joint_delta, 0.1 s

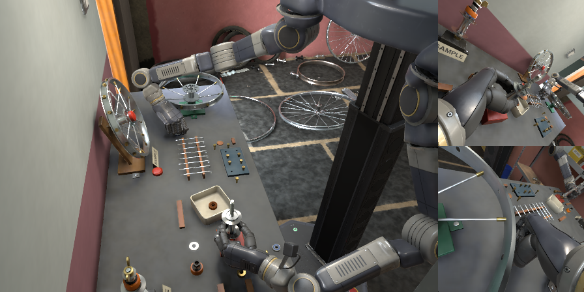R joints 66 60 -74 39 81 -106 -135, 371 -475 830, -8 -3 -100, -34 94 0, 20, tips 17 22 107, 17 72 108, 7 43 74, -10 41 65, -21 39 59. L joints 62 31 -86 67 126 -61 -21, 454 50 914, -34 -93 -12, -94 34 0, 16, tips 15 -31 124, 24 -61 126, 6 -62 125, -10 -43 56, -22 -42 51. Torso joints 634. Base. Camera 749 489 1617, -39 -66 -64, -86 51 0

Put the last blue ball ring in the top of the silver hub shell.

R501498500501499501500499t500500500i500500500m500500499r500500500l501500499 L500500500500500500500485t502484495i499509497m500507497r500500500l500500500 B500500500
